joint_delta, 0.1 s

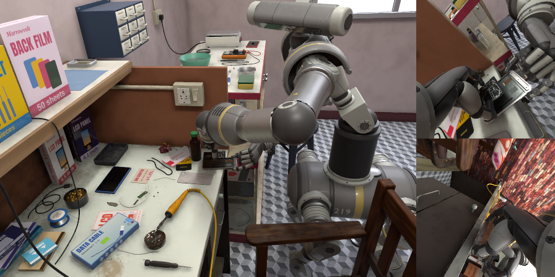R joints 39 -1 -72 113 -35 -45 -47, 479 241 757, 94 15 -31, -16 99 0, 39, tips 13 4 104, 13 74 105, 5 38 54, -8 35 48, -18 35 44. L joints -30 100 49 124 111 -46 -55, 544 246 786, -1 3 -100, -13 99 3, 22, tips 13 -15 91, 14 -64 92, 5 -37 57, -8 -35 51, -18 -34 46. Torso joints 91. Camera 370 1133 1386, 19 -84 -50, -98 -19 -6

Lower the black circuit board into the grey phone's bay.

R500500500500500500500485t501508500i500491500m500500500r500500500l501499501 L494504496497499508496486t500495499i501505499m500500500r500500499l500500500
